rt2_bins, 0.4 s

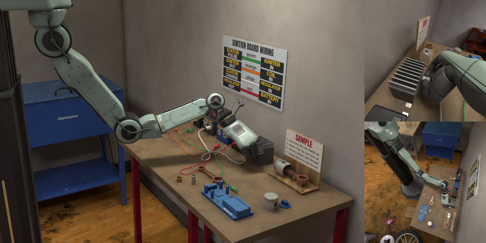R 781 -84 31, 40 9 -91, 25 -97 2, 0, tips 22 43 128, 24 70 130, 8 54 75, -13 52 68. Base. Camera 216 -1505 734, 18 92 -35, 98 -19 0

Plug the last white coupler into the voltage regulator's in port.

0 119 125 125 128 128 128 249 126 122 130 127 134 130 128 128 128 128 128 128 128 128 128
